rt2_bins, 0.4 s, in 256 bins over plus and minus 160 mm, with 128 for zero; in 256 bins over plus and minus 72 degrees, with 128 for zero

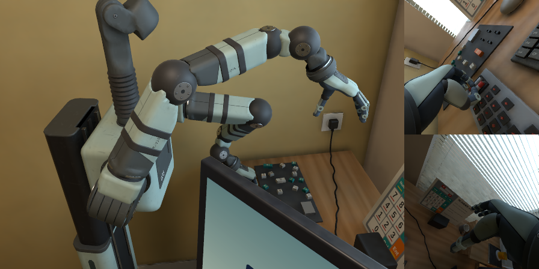R 562 15 564, 0 0 -100, 100 0 0, 81, tips 13 -10 103, 18 89 104, 3 90 105, -11 90 102. L 333 324 29, 1 -1 -100, -98 -20 -1, 0, tips 15 -32 91, 16 -45 92, 5 -36 62, -8 -34 55. Base. Camera 402 -822 1065, -16 81 -56, 99 16 -6

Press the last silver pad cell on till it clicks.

0 128 128 128 128 128 128 0 128 128 128 128 128 128 128 128 128 128 128 128 128 128 121 128 128 128 255 128 126 127 128 130 127 128 128 128 128 128 128 128 128 128
